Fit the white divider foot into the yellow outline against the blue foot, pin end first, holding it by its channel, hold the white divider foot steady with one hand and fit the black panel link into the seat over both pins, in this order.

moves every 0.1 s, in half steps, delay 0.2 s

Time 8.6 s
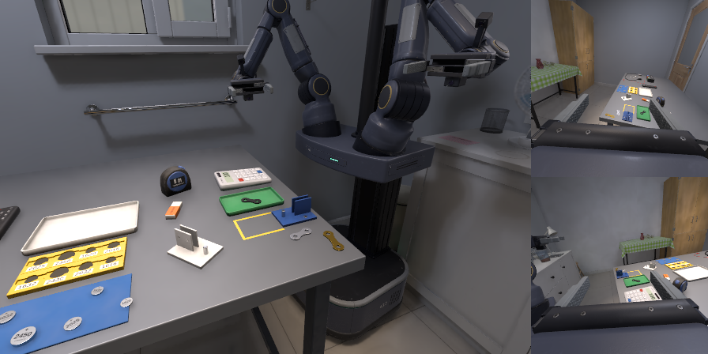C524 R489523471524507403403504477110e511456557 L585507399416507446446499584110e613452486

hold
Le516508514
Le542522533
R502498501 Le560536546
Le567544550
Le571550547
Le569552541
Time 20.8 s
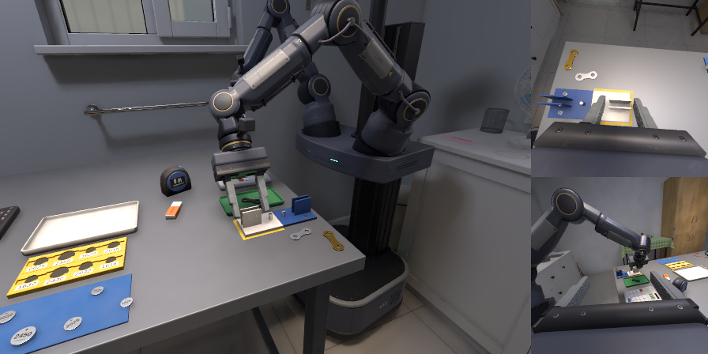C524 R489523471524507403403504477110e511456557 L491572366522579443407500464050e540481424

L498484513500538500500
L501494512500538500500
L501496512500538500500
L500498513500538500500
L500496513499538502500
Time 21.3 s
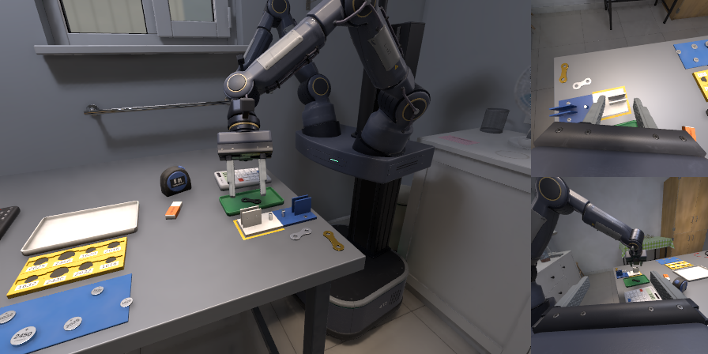C524 R489523471524507403403504476110e511456557 L489563370504579439400500494050e548471425

L502496514499538502500
L502496514500538500500
L502496514500538500500
L502496514500536500500e524482500
L501496516500538500500e525484499
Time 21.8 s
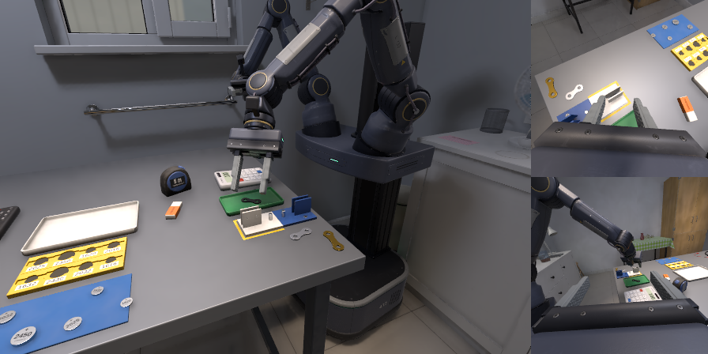C524 R489523471524507403403504476110e511456557 L489563373484578440403500525050e557465424

L501496516499538502486e527486495
L501496516499536502500e529490490
L503496517500536500500
L503498517500538500500
R502500496502500501460 L503498517499538502500
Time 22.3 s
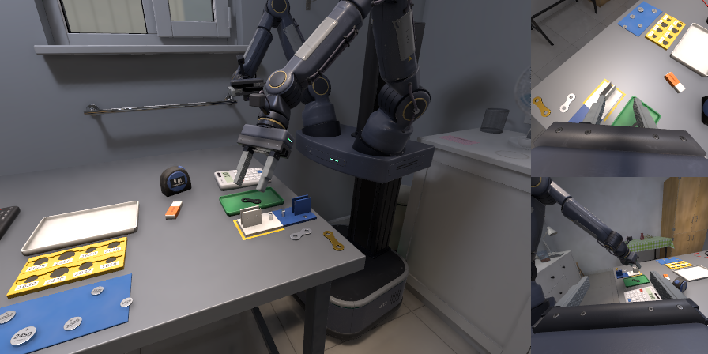C524 R489523471524507403403504477110e511456557 L489562378463578449419500559046e564461423

R498510481505498503460 L502498519499538502500
R494522462509498504460 L504500520500538500500
R488536437517496506460 L503500517500536500500
R485546420523496508463 L504500520502536501500
R482550407526494510500 L504498520502538501500
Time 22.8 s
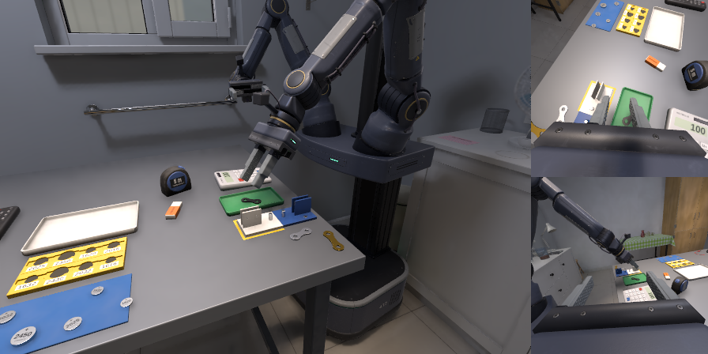C524 R488526467525511404403503476089e509457555 L489562382448578465444500583036e572460419

R480552407526494510500 L505498518499538502500
R478552406526494510500 L506498520499540502500
R479552408526496510500 L505500522500540500500
R479552408525496512500 L506500520500538500500
R480554407525496512500 L504502520499538502500
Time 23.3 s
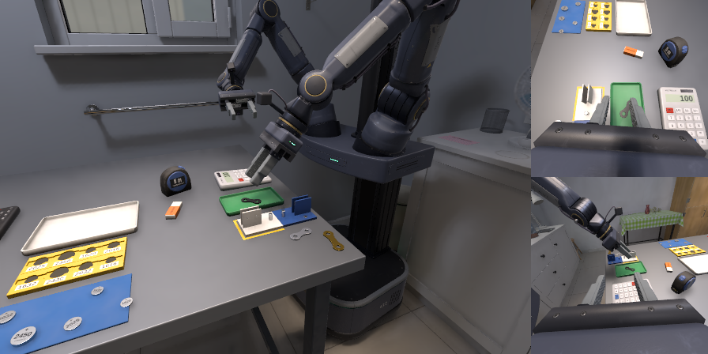C524 R483539444528533410404502470052e499462539 L490562387439577484475500597036e585465404

R477554407526496510500 L501508516499536502500
R478552410526494510500 L498514513499536502500
R478550415526494510500 L497518512502534501500
R480546420524496511500 L498522510502532501500
R485534438518498509500 L498518508499524502500
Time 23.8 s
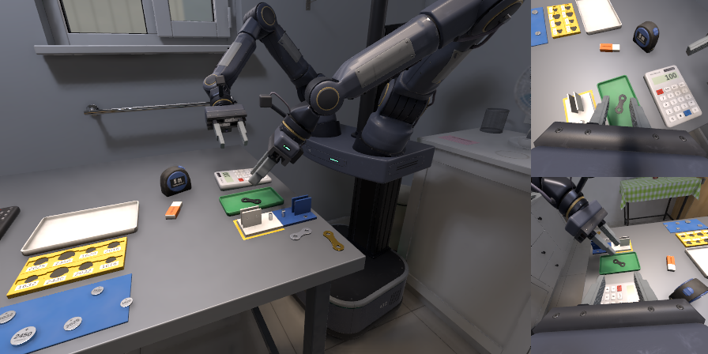C524 R477553419529555422406500465052e496471515 L490564391436577504507500600036e596480388

R490524455513498506500 L499514506499518502500
R494512480 L499504506500510500500
R497504496502500501500 L500500504500504500500
hold
hold
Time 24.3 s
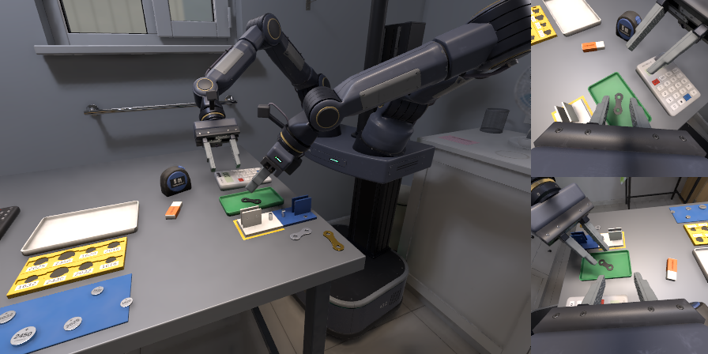C524 R474562404528568432407500462052e498480497 L490568392438576517526500596036e599493380

hold
hold
hold
R500496504 L498500504
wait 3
L496512505
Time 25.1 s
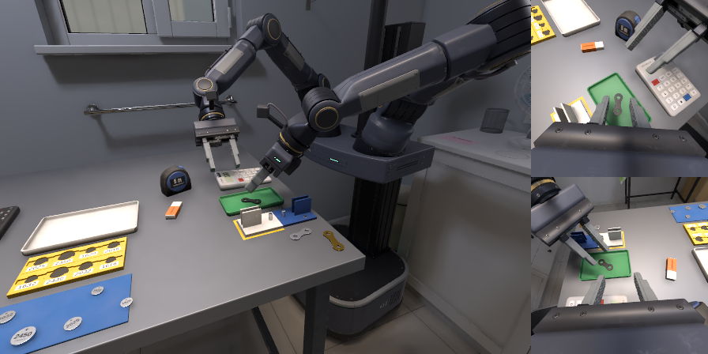C524 R473562404528568432407500463052e498480497 L490568393438576517527500596036e599494379

L493526506
L490534506
L491532505
L494526504
L498518504
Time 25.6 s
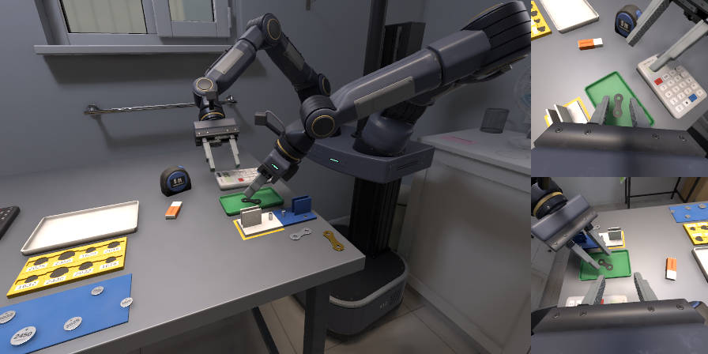C524 R473562404528568432407500463052e498480497 L488573393438576517527500596036e596496379

L501508503
hold
hold
L501500503501500498464
hold
hold
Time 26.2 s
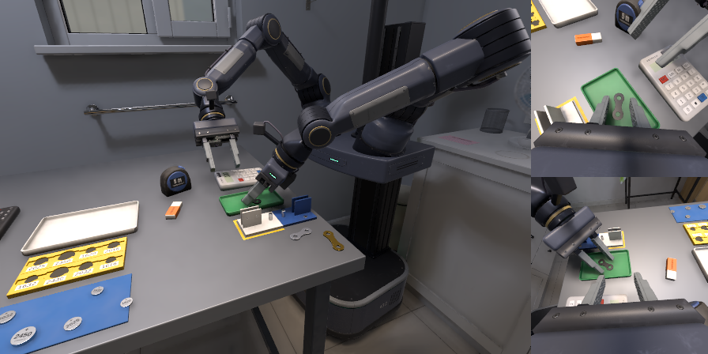C524 R474561404528568432407500463052e498480497 L487577393438576517527500596036e594498378

hold
hold
hold
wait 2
L502482501498498499500
L504462500498494499500
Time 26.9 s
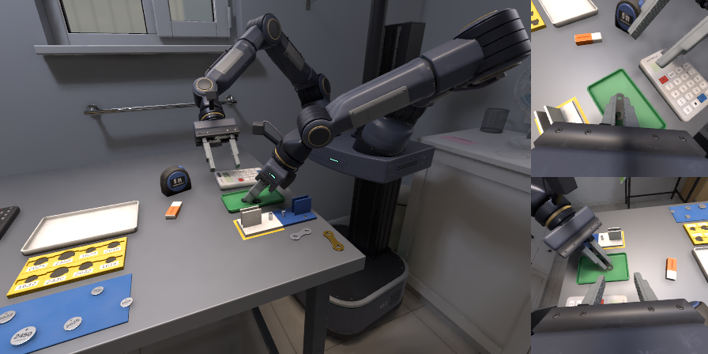C524 R473562404528568432407500463052e498480497 L487577393438576518527500596011e594498378

L512448494500484500500
R502498501 L520450485500476500500
R509500486 L528464478500470500500
R519502465 L534482474500466500500
R530506441 L540492472500466500500
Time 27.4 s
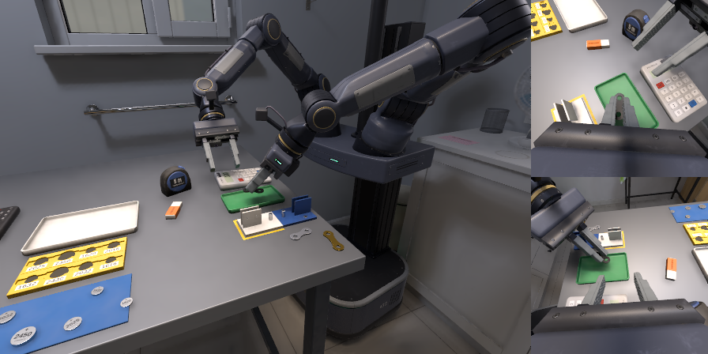C524 R473561404528568432407500463052e499480497 L489568391437577511517500599011e597488382

R536508424 L541492470500466500500
R544512412 L541492470500464500500
R544510412 L538492471498466499500
R542512411 L535492468498470499500
R538514419 L530494465500474500500
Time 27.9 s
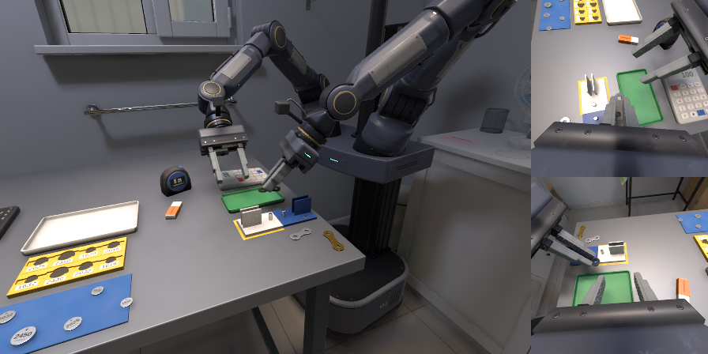C524 R481564388528568432407500462052e503487486 L499566383436577491486499599011e597471395

R532522433 L522500464500480500500
R522526453 L515500469500486500500
R513528468 L506498483498492499500
R510524478 L503498495
R504514491
